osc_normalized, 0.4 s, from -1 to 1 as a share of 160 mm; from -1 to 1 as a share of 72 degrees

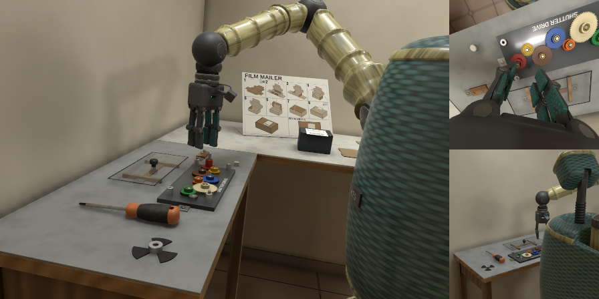R 526 -264 94, 0 0 -100, 63 78 0, 38. Base. Camera 405 589 293, 7 -97 -25, -99 -9 9

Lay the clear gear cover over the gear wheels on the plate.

[0.289, 0.090, 0.017, -0.001, 0.002, 0.218, 0.32, 0.000, 0.000, 0.000]
